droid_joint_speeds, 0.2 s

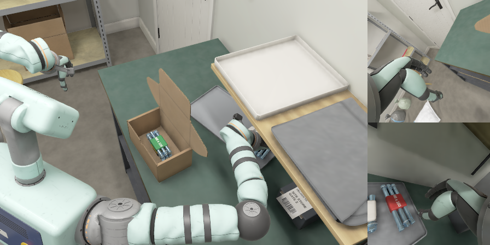R joints 74 85 -65 102 70 -97 149, 605 -459 920, 39 -6 -92, 32 -93 20, 34, tips 13 19 104, 18 64 105, 4 69 105. L joints 158 74 -100 131 142 -114 146, 390 162 1123, 0 0 -100, -88 -47 0, 50, tips 13 -8 105, 18 -71 106, 4 -70 105. Torso joints 166. Base. Camera -125 -519 1856, 57 30 -77, 48 -88 1

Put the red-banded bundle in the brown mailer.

[0.23, -0.74, -0.22, -0.95, -0.27, -0.22, 0.46, 0.40, -0.002, -0.060, 0.006, 0.000, 0.030, 0.002, 0.000, 0.010, 0.002, 0.02, 0.00, 0.00, 0.01, 0.01, 0.00, 0.01, 0.38, 0.000, 0.000, 0.000, 0.000, 0.000, 0.000, 0.000, 0.000, 0.000, 0.000, 0.000, 0.000, 0.00]
